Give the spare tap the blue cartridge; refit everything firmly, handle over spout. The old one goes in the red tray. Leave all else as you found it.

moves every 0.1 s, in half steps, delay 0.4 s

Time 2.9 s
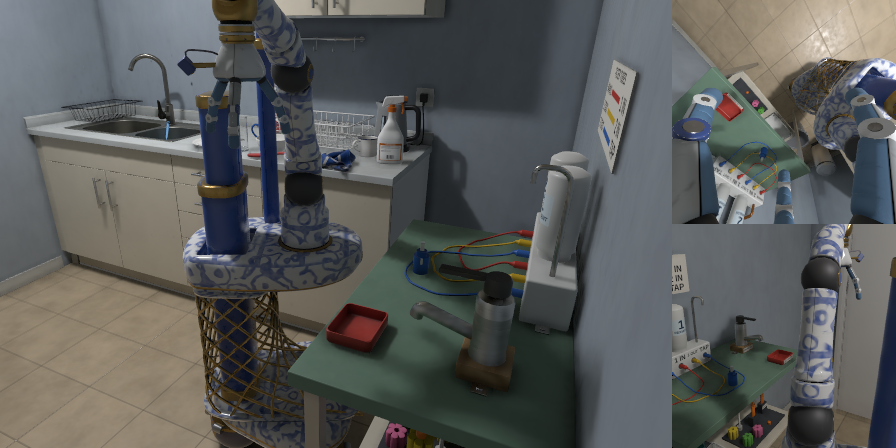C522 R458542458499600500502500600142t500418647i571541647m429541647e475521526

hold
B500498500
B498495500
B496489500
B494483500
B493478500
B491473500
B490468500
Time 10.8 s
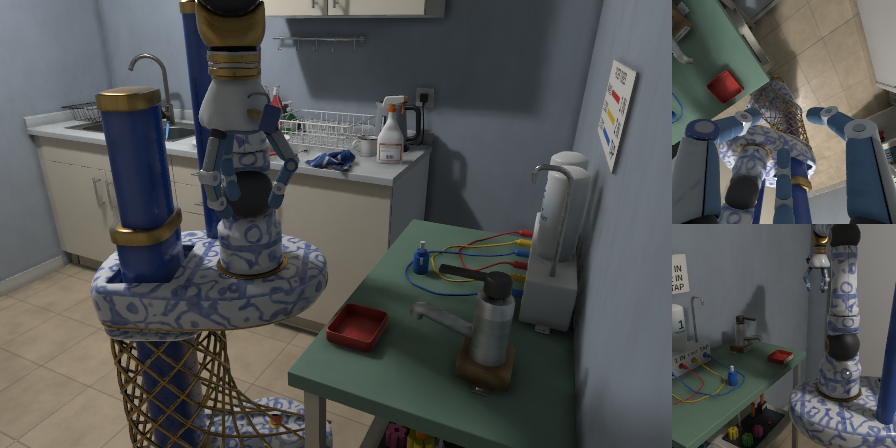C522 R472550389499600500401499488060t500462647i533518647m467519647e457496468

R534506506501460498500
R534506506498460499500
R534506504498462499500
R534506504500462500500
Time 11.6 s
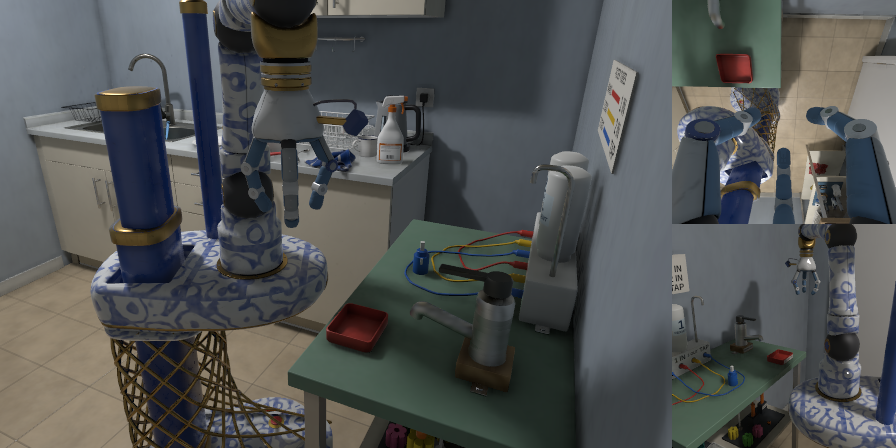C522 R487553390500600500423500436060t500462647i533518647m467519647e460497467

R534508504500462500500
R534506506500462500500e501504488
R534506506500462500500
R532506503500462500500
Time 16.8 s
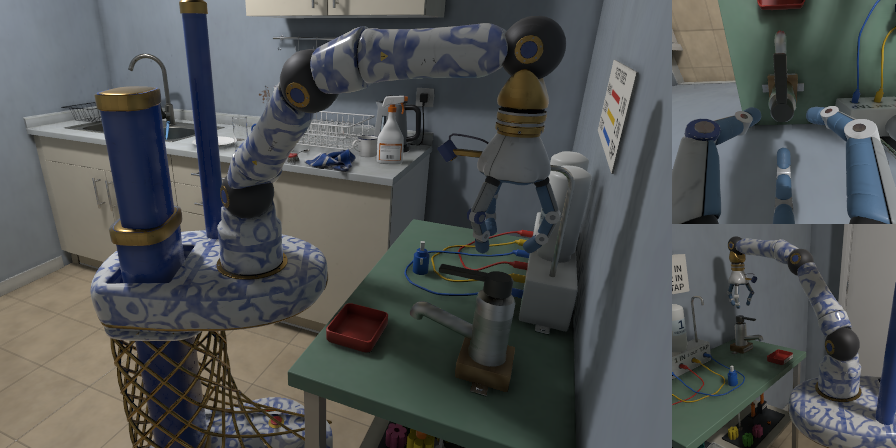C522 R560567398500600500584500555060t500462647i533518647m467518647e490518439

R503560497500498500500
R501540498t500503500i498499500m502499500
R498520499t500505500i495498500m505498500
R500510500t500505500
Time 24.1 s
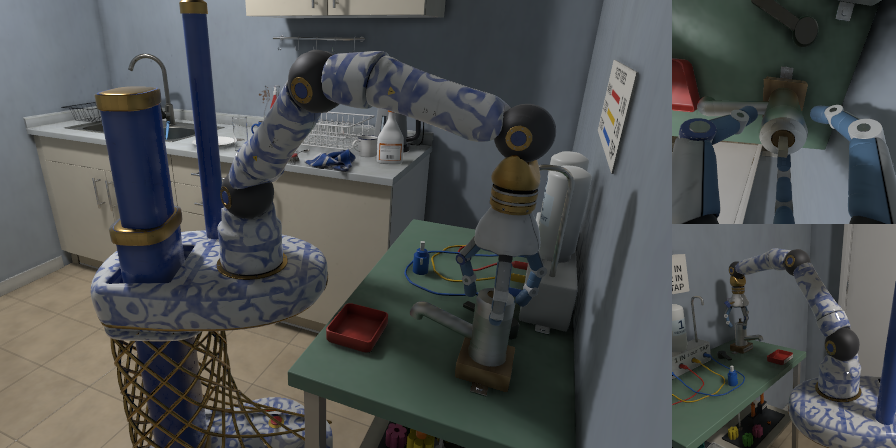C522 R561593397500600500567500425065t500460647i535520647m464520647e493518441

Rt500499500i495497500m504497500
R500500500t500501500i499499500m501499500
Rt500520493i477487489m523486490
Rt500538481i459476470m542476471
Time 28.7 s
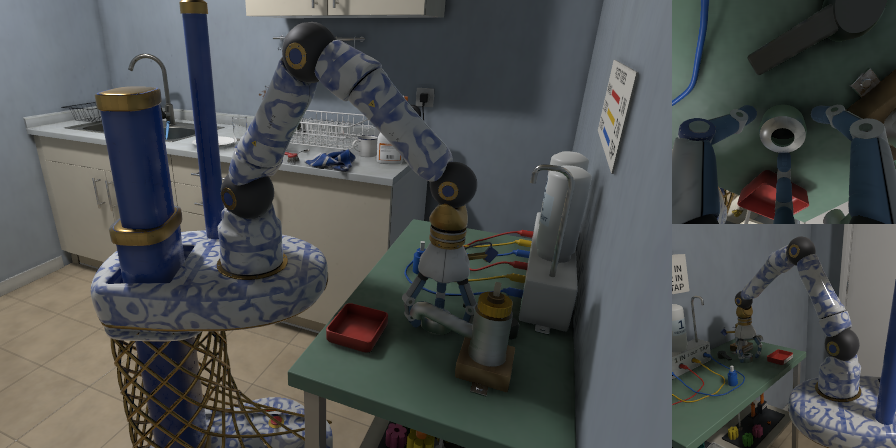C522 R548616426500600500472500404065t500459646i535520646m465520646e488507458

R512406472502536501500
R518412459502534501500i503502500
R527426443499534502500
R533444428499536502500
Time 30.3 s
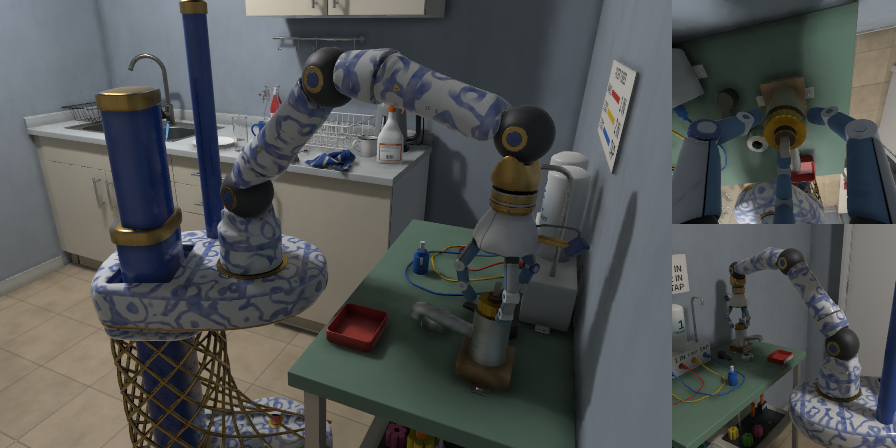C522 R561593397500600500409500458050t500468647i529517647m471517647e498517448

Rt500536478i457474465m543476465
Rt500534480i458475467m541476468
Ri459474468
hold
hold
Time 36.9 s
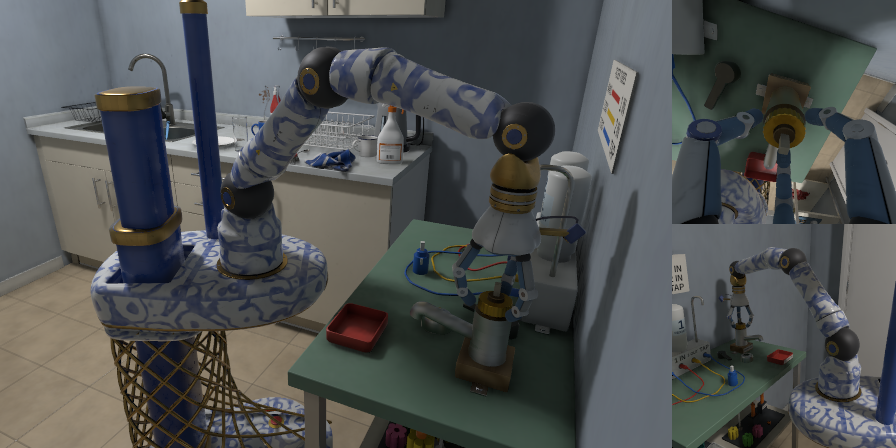C522 R561592396500600501422501437056t500464646i531518647m469518646e498517447

R500500500500516500500t500504500i499500500m504498500
R500500500500458500500t500517493i477487489m521487490
R500500500500414500500t500533483i459477471m539477473
R500500500498394499500t500538477i455473462m544475463
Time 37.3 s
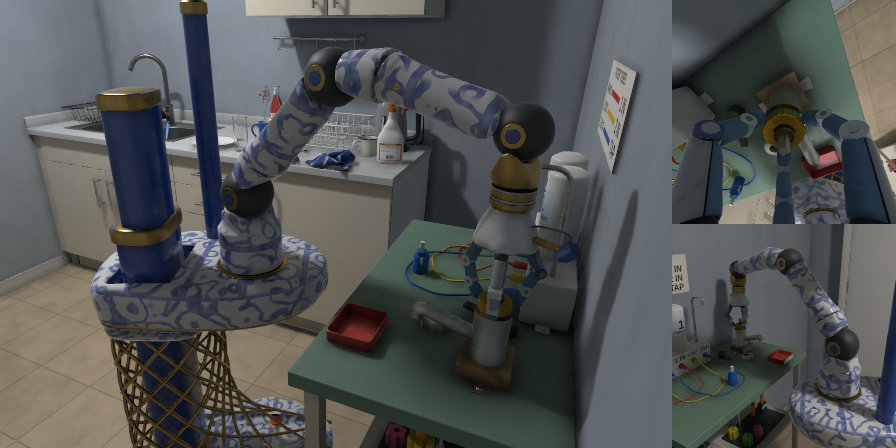C522 R561592396500600500400500500047t500469647i527515647m473516647e499517449

R499498502498390499500t500535480i459475467m542477468
R499498502500390500500t500533482i461474470m541478471
R498496499500390500500t500532483i462474471m540479472e485500479
R498496499501390498500t500531483
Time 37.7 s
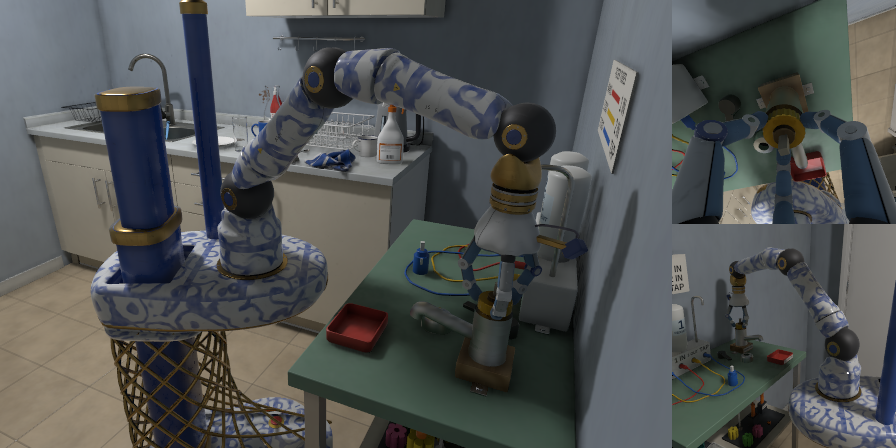C522 R561592396500600500412500452042t500472646i524516646m474514646e498517448

R500498500501392498500
R500498500500392500500i463474471m539480473
R500498500500392500500
R500498500500390500500
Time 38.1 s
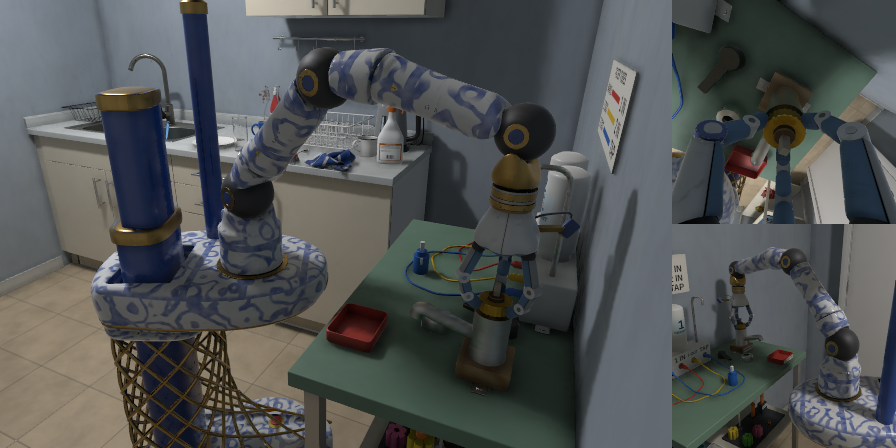C522 R561592397500600500474500403042t500472645i524516646m474514645e495517444

R500498500501390498500t500532483i462473471m540480472
R500498500501390498500e487506480
R500498500500392500500
R500498500500392500500
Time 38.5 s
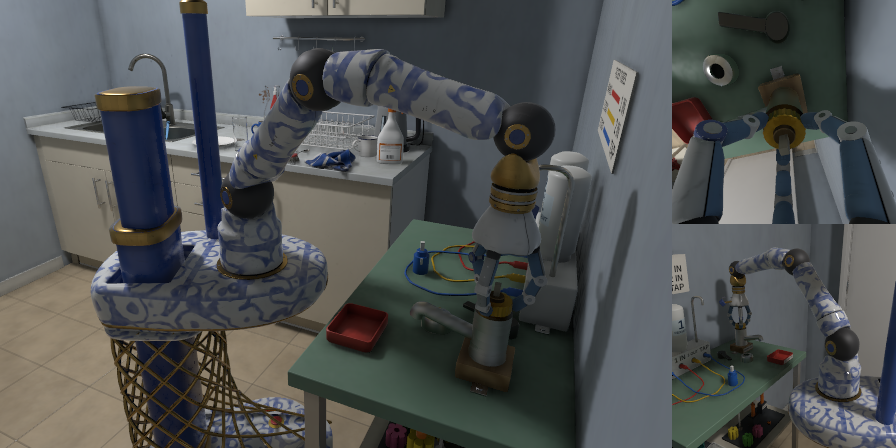C522 R561592397500600500552500414042t500472645i524516646m474514645e493518442

R502498501500390500500
R502498501500390500500
R500498500500390500500t500531483i463473471m539481473e488508478
R500498500500392500500
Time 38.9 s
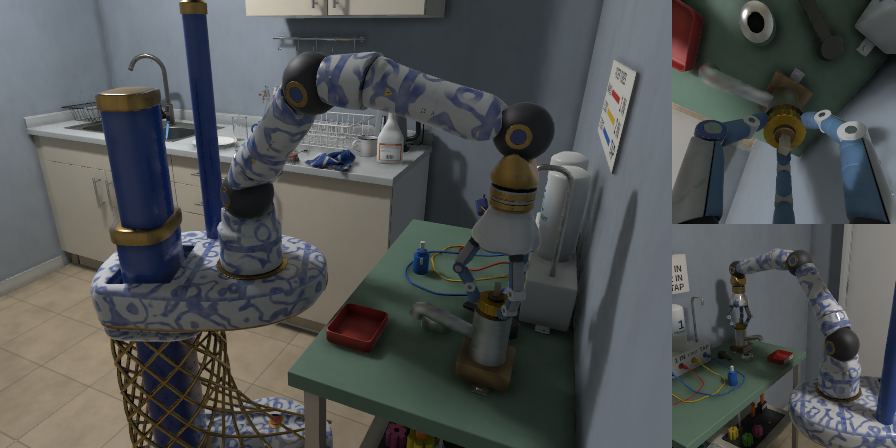C522 R561592396500600500597500478042t500472645i524516646m475514645e491519438

R500498500501392498500
R499498502500392500500
R499498502500390500500t500533482i461474469m539479472
R499498502500390500500i459475468m539477471
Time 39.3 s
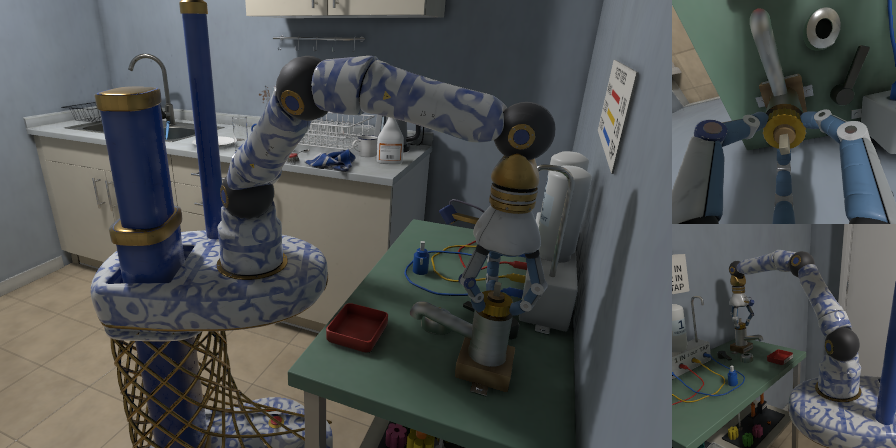C522 R561592396500600500584500555042t500472645i525515646m475515645e489520434

R499498502500390500500
R500498500500390500500e490516478
R500498500500398500500i459477468m538476471
R498498499500436500500
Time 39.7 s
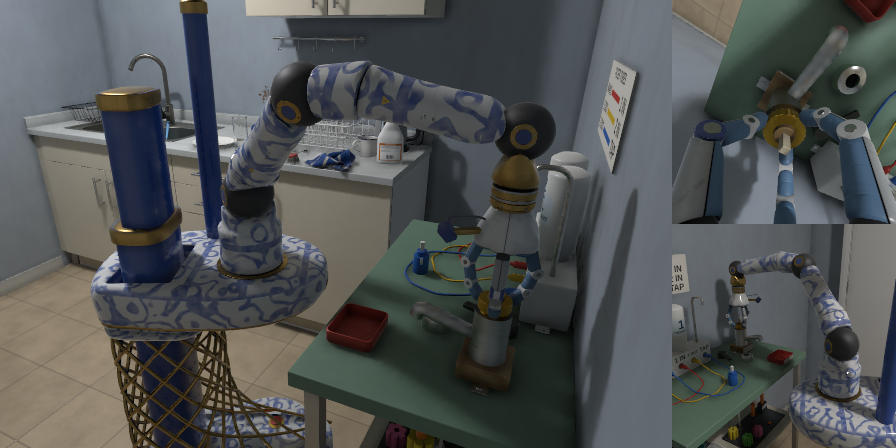C522 R561592396500600500519500598041t500472645i526512646m477516645e487522431

R498498499500476500500i459477469m537475472
hold
hold
Rt500526488i467481479m530480481
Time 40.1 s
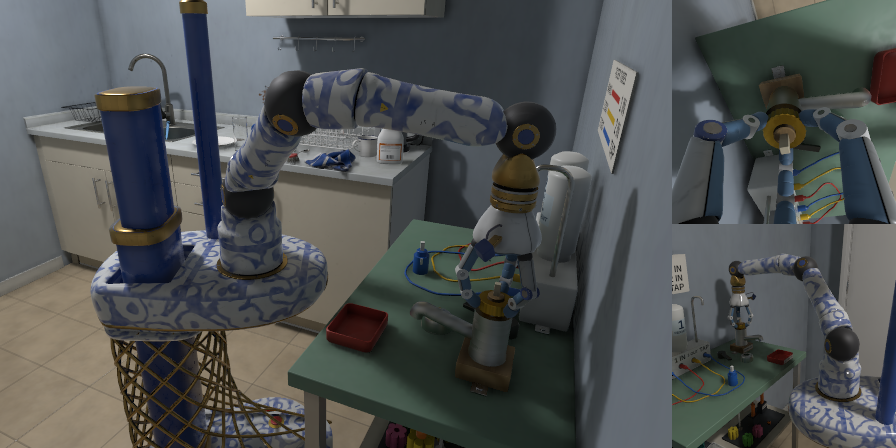C522 R561592396500600500453500588041t500472645i526513646m477516645e485525427

R500496500t500509497i487493496m511493496
Rt500499500i500500501m500500501
R498496499500508500500t500499500i501500500m499500500
R498498499500544500500t500499499i501500499m499500499
R500500500500584500500t500498500i501501499m499500499
R500500500500604500500t500497500i502502499m498500499
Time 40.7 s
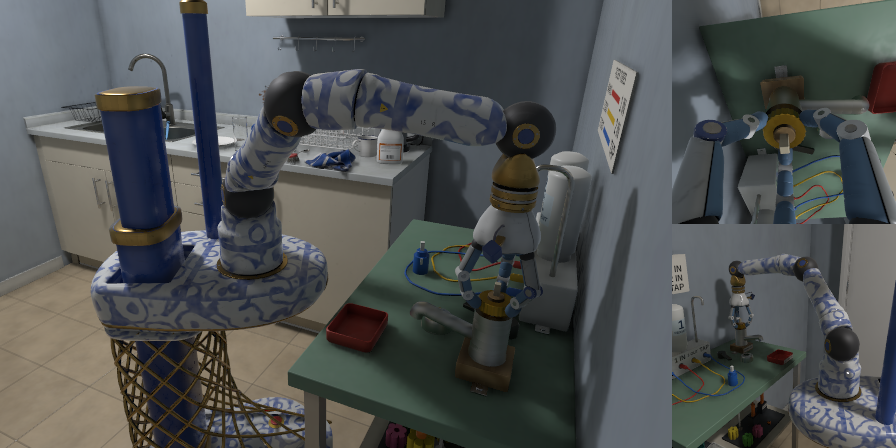C522 R561592396500600500452500588044t500470646i527514647m475517646e485525427

R500498500500610500500t500497500i502502500m498501500
R500500500500610500500t500499500e506492514
R502500501500610500500t500499500i502502500m498500500
R500500500500610500500t500499501m498500501
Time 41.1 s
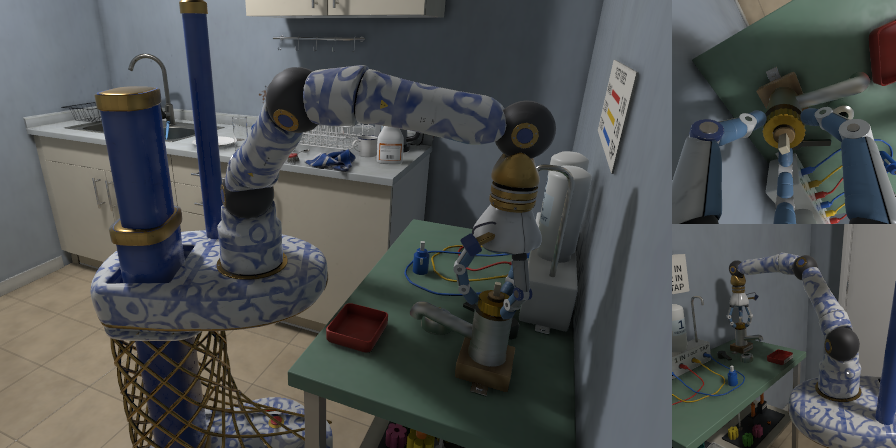C522 R561592396500600500501500600049t500468646i529515646m473518646e487523430

R499498502500608500500i501502500
R499498502500608500500t500499501
R500500500500608500500t500499500m499500500
R500500500500608500500
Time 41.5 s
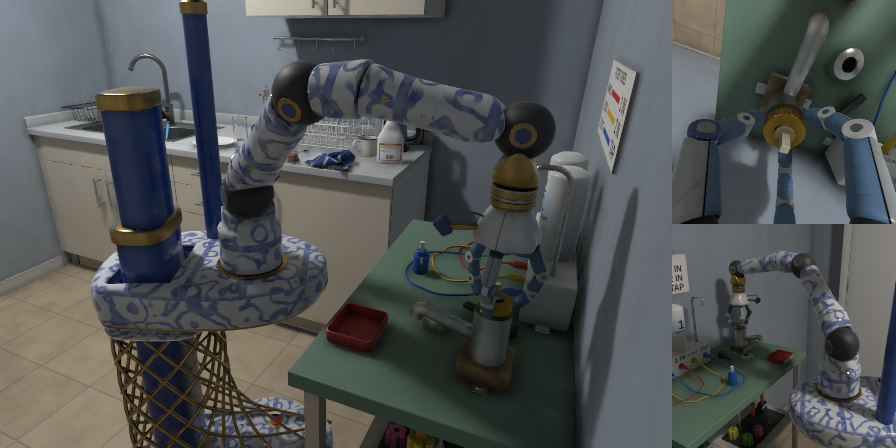C522 R561592396500600500573500568053t500466646i531517646m471518646e488521433

R500500500500610500500e507496510
R500500500502610501500
R500500500502608501500
R500498500500608500500
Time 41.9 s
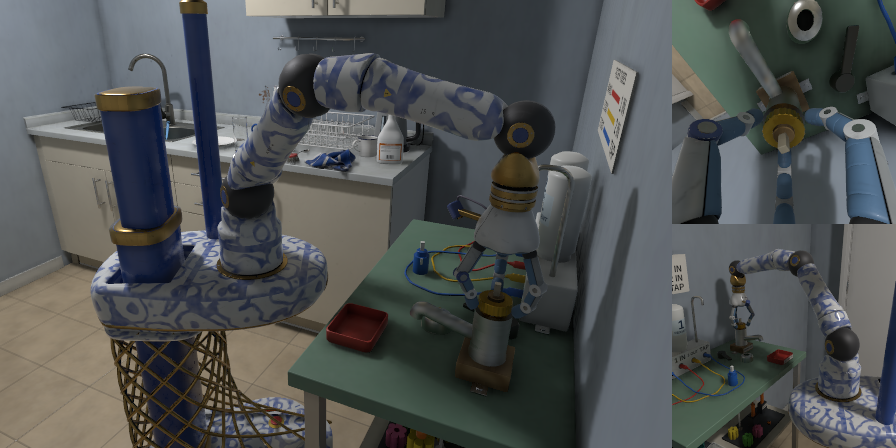C522 R561592397500600500600500495056t500464646i531518646m469518646e491519438

R500498500500610500500
R500500500500610500500
R500500500499608502500
R500500500499608502500
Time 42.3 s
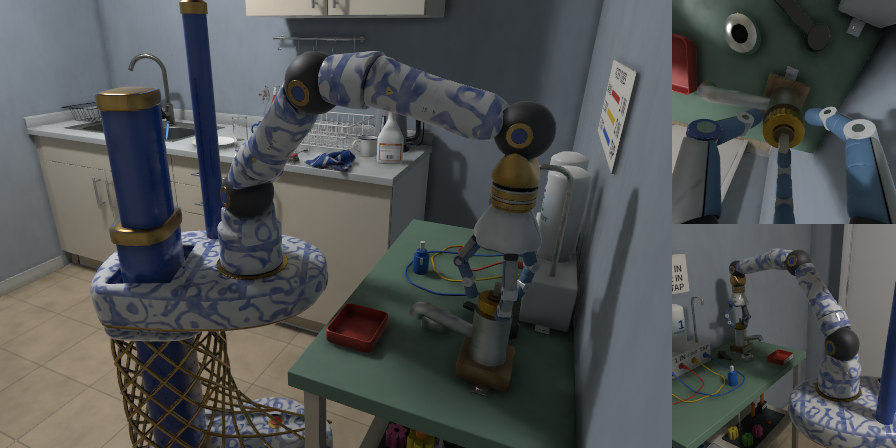C522 R561592397500600500566500425056t500464646i531518646m469518646e493518440

R500500500500610500500
R500500500500610500500e505496510
R498500499500608500500
R498500499500608500500
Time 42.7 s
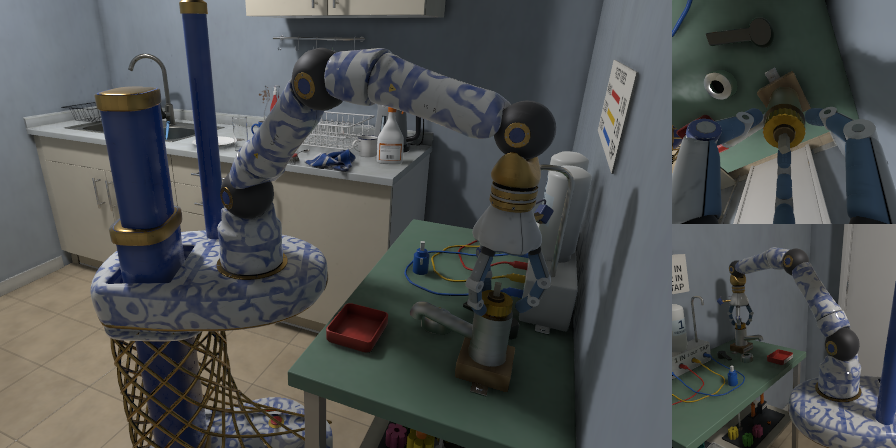C522 R561592397500600500491500400056t500464646i531518646m469518646e495517444

R499498502500608500500t500502500i498499500m502498500
R500498500499608502500t500505500i496498500m504497500
R500500500501602502500
R500500500500564500500t500504500i496498500m504498500
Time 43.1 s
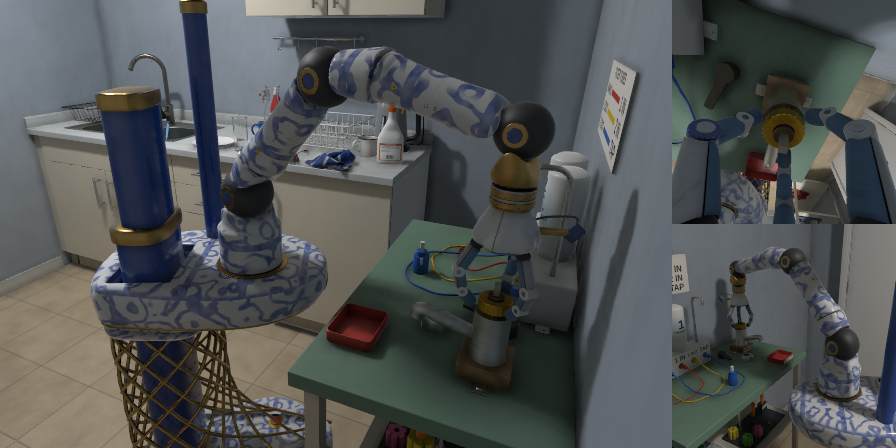C522 R561592396500600500422500437056t500464646i531518646m469518646e497517447

R500500500500518500500t500504500i496498500m504498500
R500500500500460500500t500508498i491495497m510494497
R500500500500414500500t500526488i469482482m531482482
R500500500500394500500t500539476i455473463m546474462e485502481
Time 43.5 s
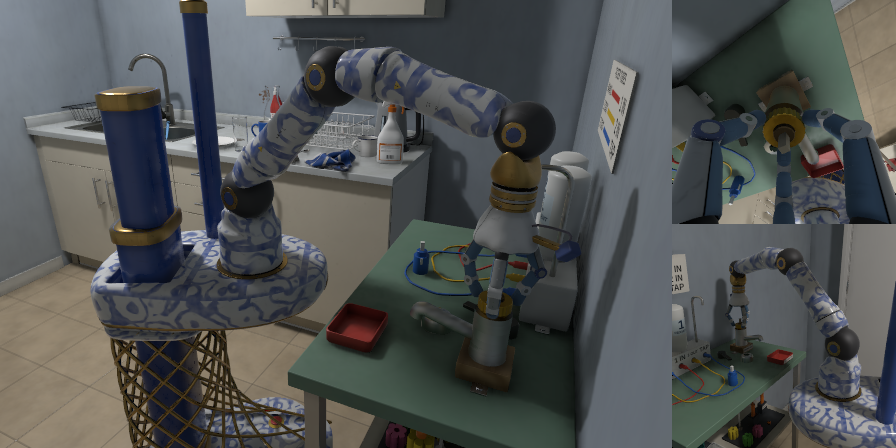C522 R561592396500600500400500499047t500469646i528516646m473516646e500517450

R500498500499390498500i456474463m545475462
R498498499501390498500t500535479i457475466m544476465
R498498499500390500500t500534480i459475468m543477467
R500496500500390500500t500533481m542477468
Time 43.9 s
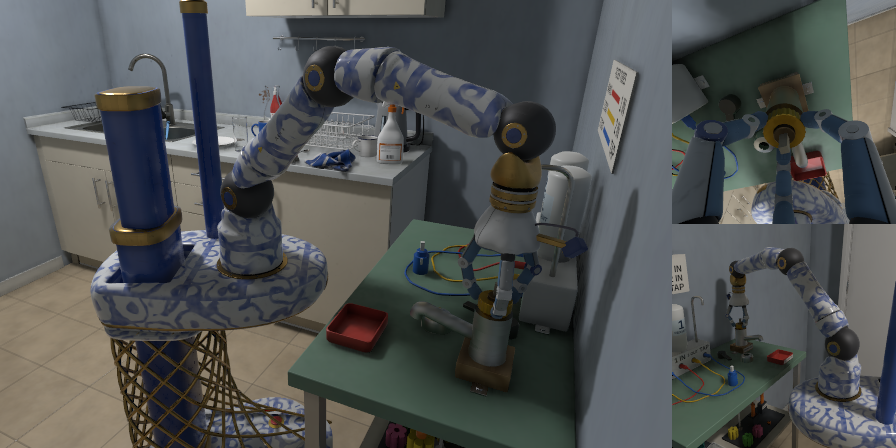C522 R561592397500600500412500452042t500472645i525515645m475514646e498517448

R500496500501390498500i459476469m542478468
R500498500501390498500
R501498498501392498500
R501498498500392500500e487506480
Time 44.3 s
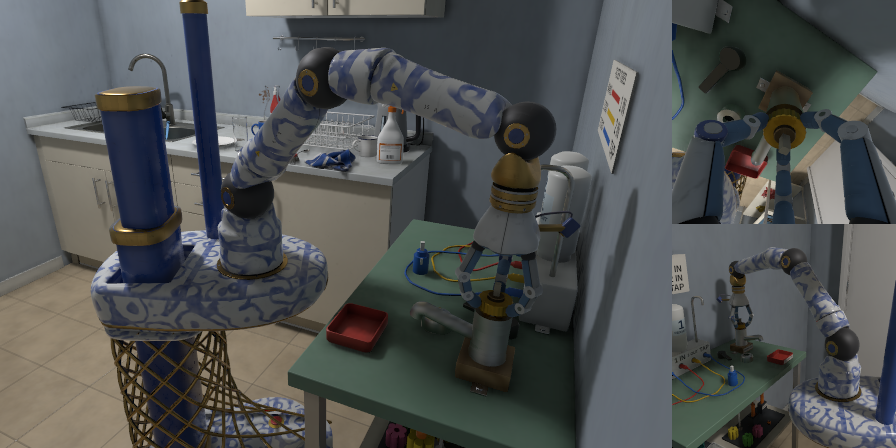C522 R561592397499600500474500403041t500472645i525515645m474514646e496517445

R501498498500390500500
R501498498501390498500
R500498500501390498500
R500498500500390500500
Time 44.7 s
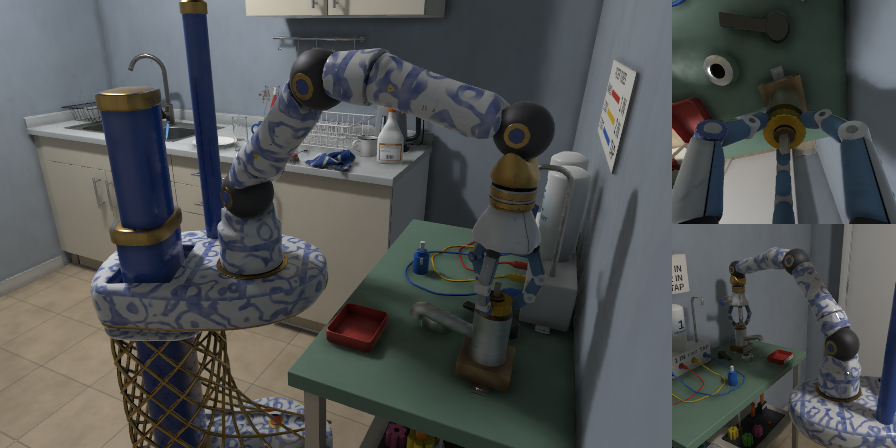C522 R561592397500600500551500414041t500472645i525515645m474514646e493518441

R502498501500390500500
R502498501500392500500
R502498501500392500500e490512478
R502498501500390500500
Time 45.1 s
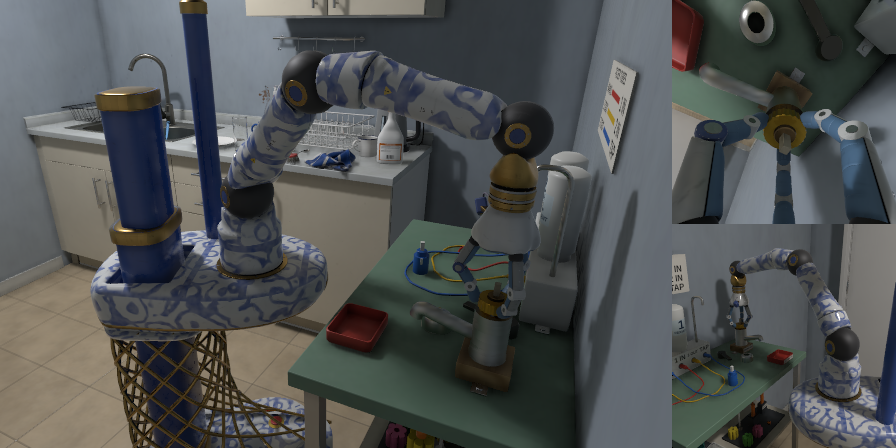C522 R560592396500600500598500478041t500472645i525515645m475514646e491518438

R500498500500390500500
R499498502500392500500
R499498502502392501500
R499498502500390500500m543479468
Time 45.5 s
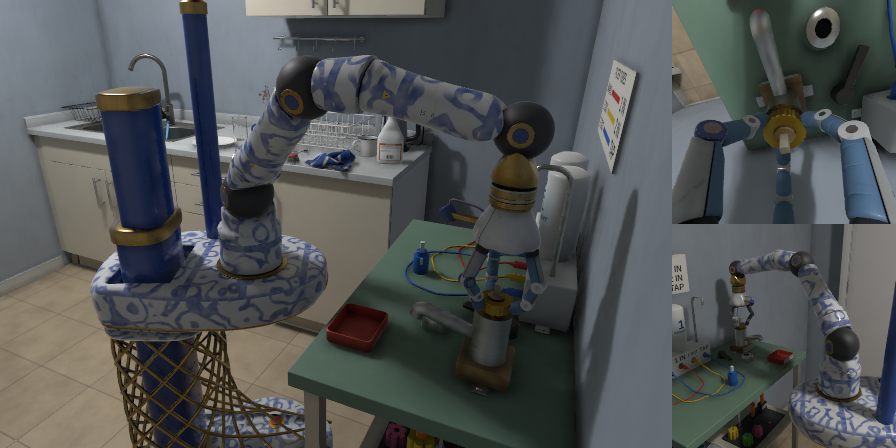C522 R561592396500600500583500555041t500472645i525515645m475514646e488520434

R499498502500390500500e490514478
R499498502500390500500
R499498502500398500500
R499498502500436500500
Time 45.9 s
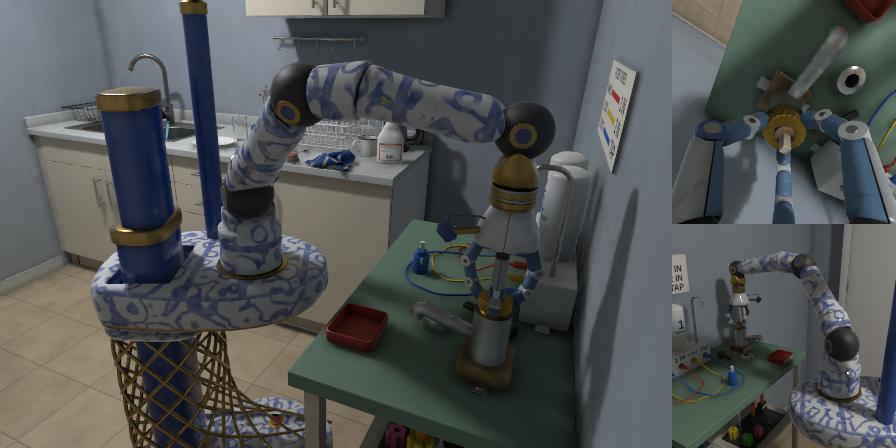C522 R561592396500600500519500598041t500472645i525515645m475514646e487522431

R498498501500476500500
hold
hold
Rt500526488i466480479m535482479
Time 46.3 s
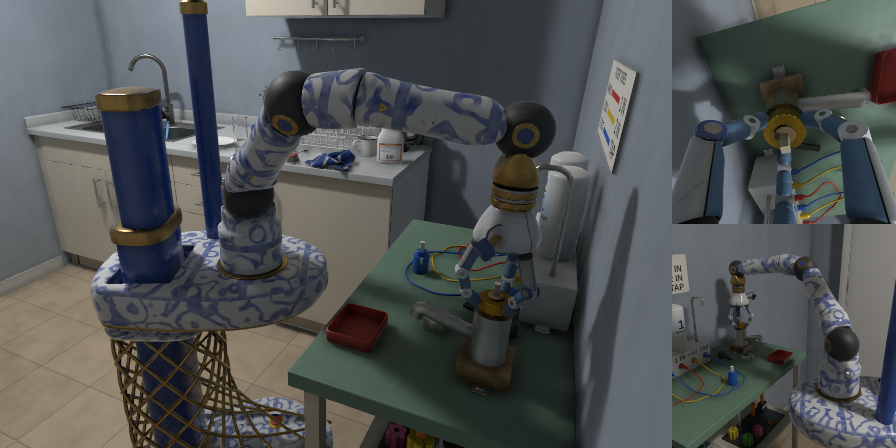C522 R561592396500600500453500588041t500473645i525515645m475515646e485525427

R498496501t500509497i487493495m513493495
Rt500499500i500500501m500500501
R499496502500508500500t500499500i501501500m499501500
R500498500500544500500t500499500i501501500m499501500
R500500500500586500500t500499499i501501499m499501499
R498500499500606500500t500498499i502501499m498501499
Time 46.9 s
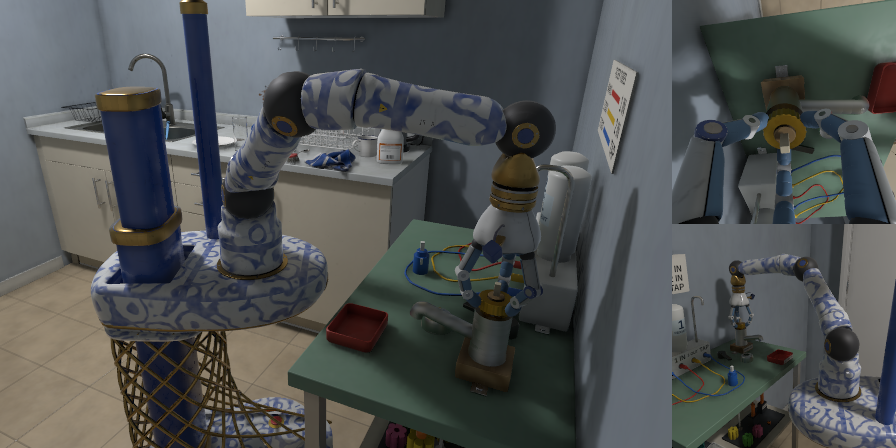C522 R561592396500600500452500587043t500471646i526515646m474515646e485525427

R500498500500610500500
R500500500500610500500i501501500e509492513
R500500500500608500500t500499501m498501501
R498500499502608501500t500498501i501501501
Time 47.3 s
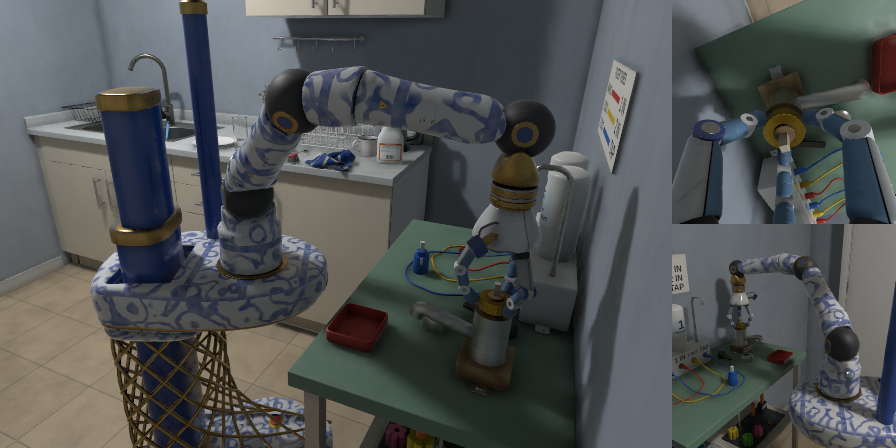C522 R561592396500600500491500600048t500468645i528516646m472516646e486523430

R499498502502610501500t500498501
R500498500499610502500t500498501
R500500500499608502500m499500500
R502500501500608500500
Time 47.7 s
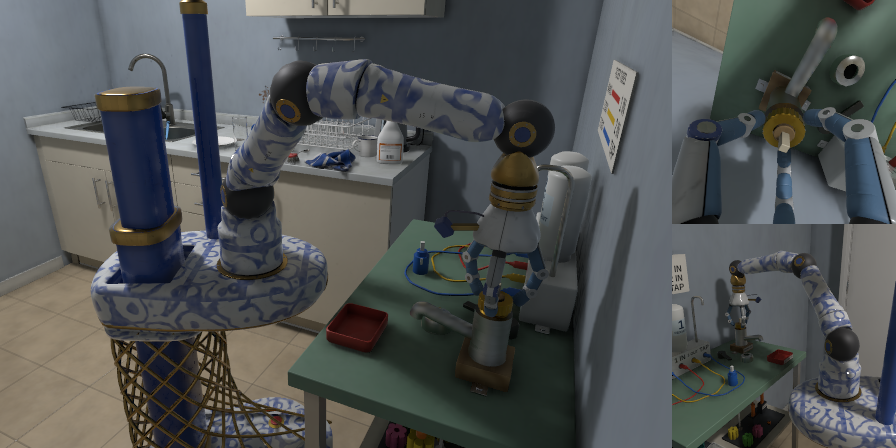C522 R561592396500600500566500575052t500467645i530517646m470517646e488521433

R500500500500608500500e507494512
R500500500500610500500
R500500500500610500500
R500498500500610500500
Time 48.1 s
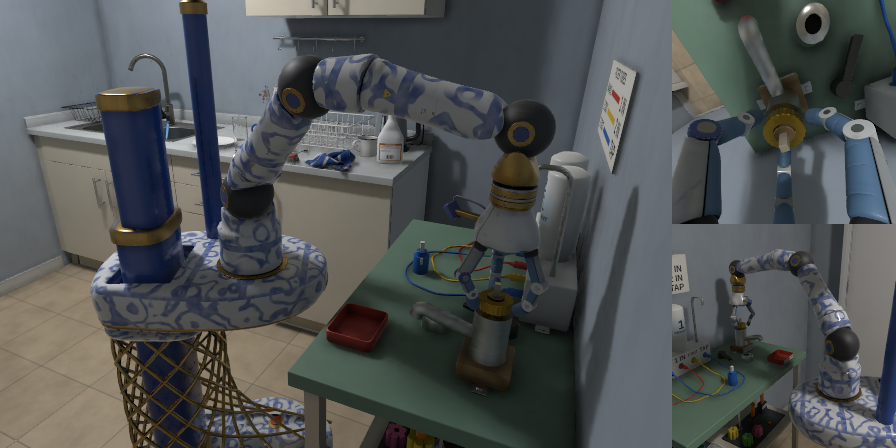C522 R561592396500600500600500505055t500464647i531518647m469518647e491519438

R500498500500608500500
R500500500500608500500
R500500500500608500500
R500500500500608500500e507498510
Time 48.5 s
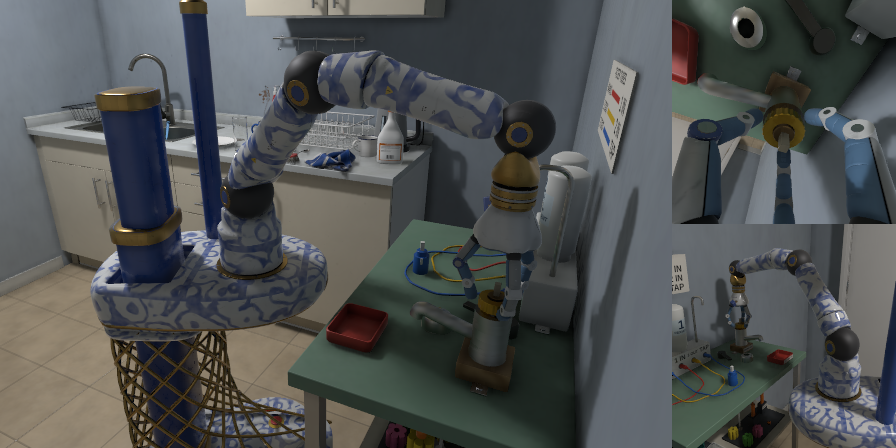C522 R561592397500600500573500431055t500464647i531518647m469518647e493518441

R500500500500610500500
R500500500502610501500
R500500500502608501500
R500500500499608502500
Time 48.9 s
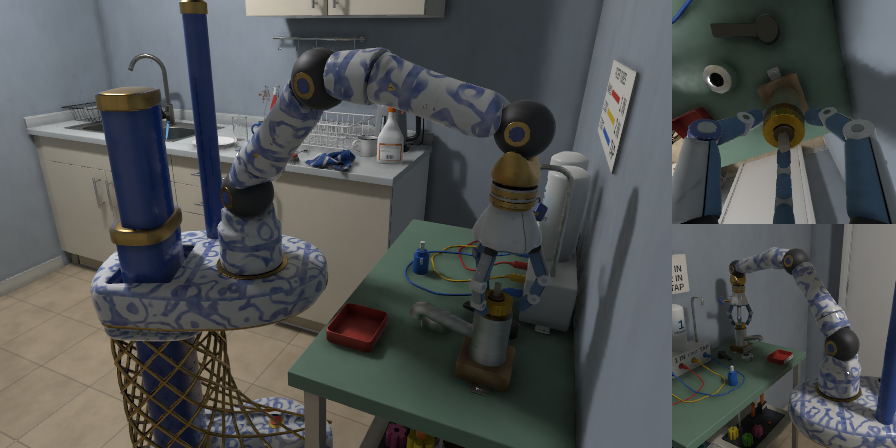C522 R561591396500600500502500400055t500464647i531518647m469518647e495517444

R500498500499608502500t500503500i498499500m502499500
R500498500500610500500t500505500i496498500m504498500
R500500500500602500500t500505500i496498500m504498500
R500500500500564500500t500505500i496498500m504498500
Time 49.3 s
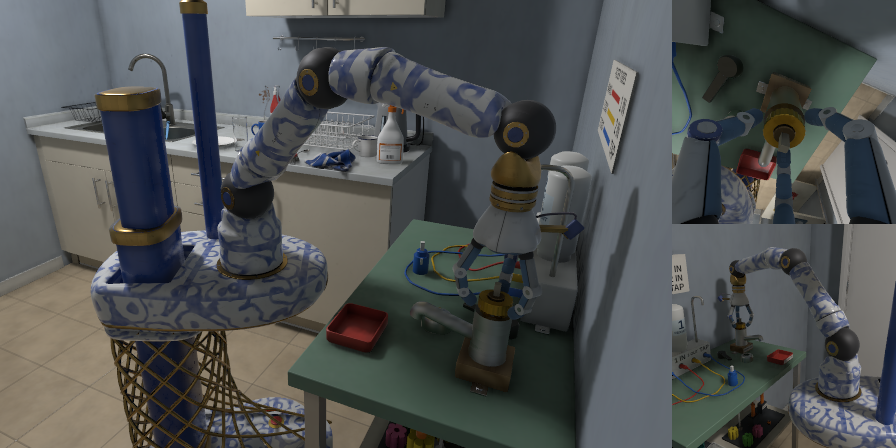C522 R561592396500600501429500430055t500464647i531518647m469518647e498517447

R500500500500516500500t500504500i496498500m504498500e497500497
R499500502500460500500t500509497i488494496m511493496
R498500499500414500500t500525488i468482482m531482482
R500500500498394499500t500538477i456474464m544475465
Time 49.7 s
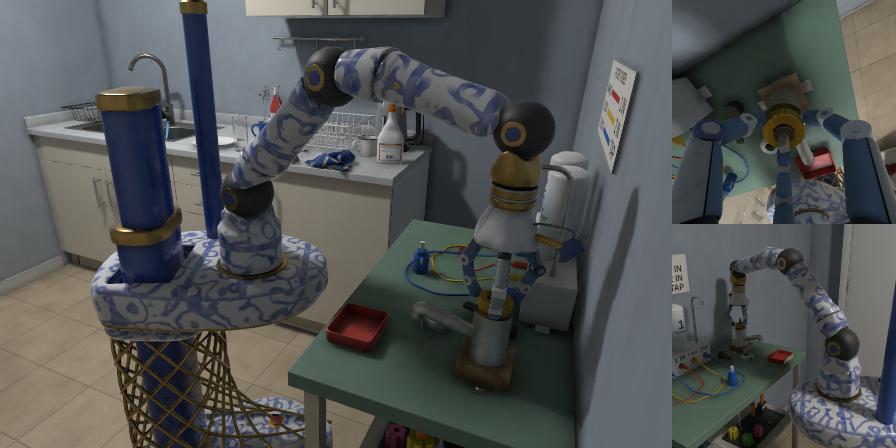C522 R561591396500600500400500497047t500469647i528516647m472516647e500517450

R498498499498392499500t500533481i460477470m540478471
R498496501500390500500t500531483i463478474m539480474
R498496499500390500500t500529484i464478475m538481475
R498496499501390498500e485500481
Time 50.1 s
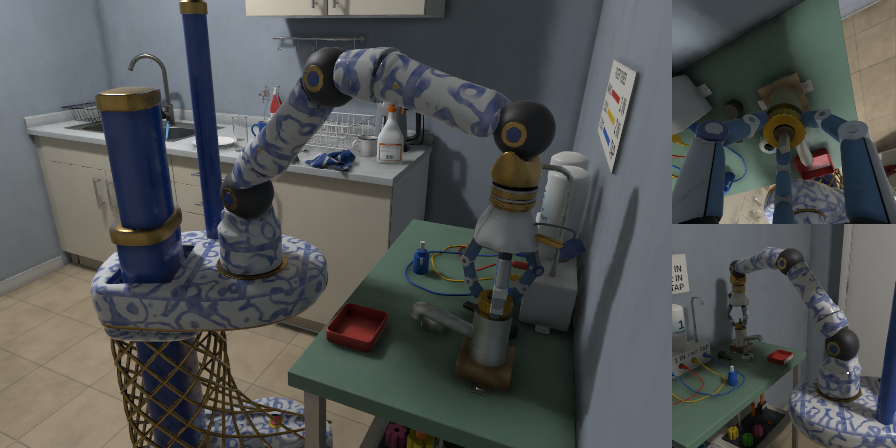C522 R561592396500600500408500461042t500472646i525515646m474514646e498517448

R498496499501390498500t500529485m537481476
R499496498501392498500
R500496500500392500500
R501498498500390500500
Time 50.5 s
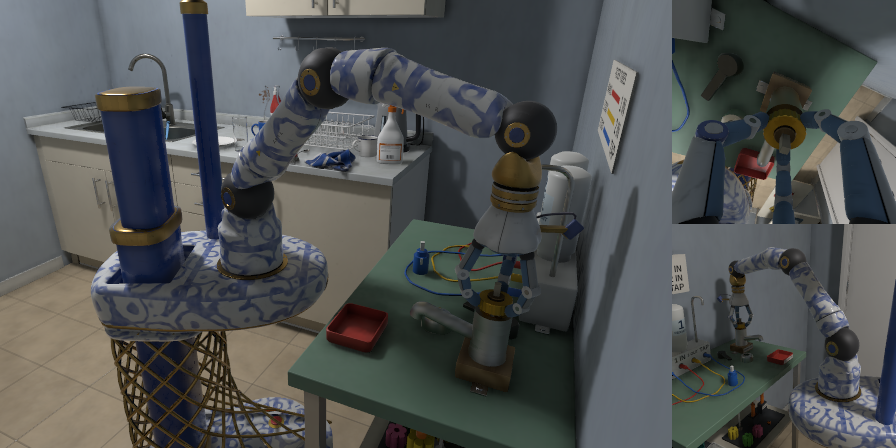C522 R561592397500600500465500406041t500473645i525515646m474514646e496517445

R501498498501390498500
R501496498501390498500e483504479
R501496498501392498500
R501498498500392500500
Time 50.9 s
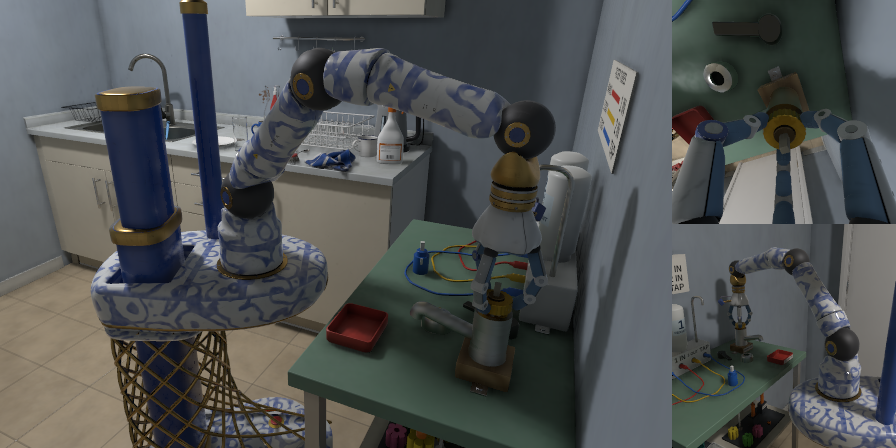C522 R561592397499600500542500409041t500472646i525515646m474514646e494518442

R500498500500390500500
R502498501500390500500
R502498501502392501500
R502498501502392501500
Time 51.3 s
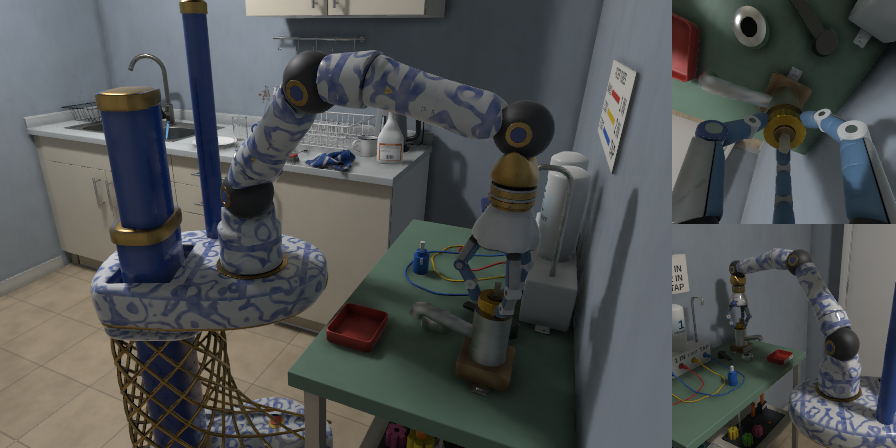C522 R560592397500600500595500468041t500472646i525514646m474514645e491518438

R502498501501390498500e488512478
R500498500500390500500
R499498502500390500500
R501500502500392500500
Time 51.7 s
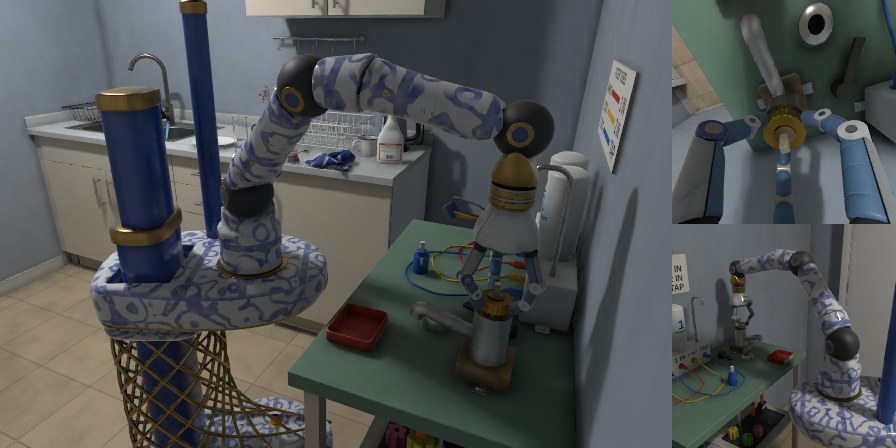C522 R560592396500600500589500546041t500472646i525514646m474514645e489520435

R499500502500392500500
R499500502500390500500
R499498502500398500500e490514478
R499494502500436500500
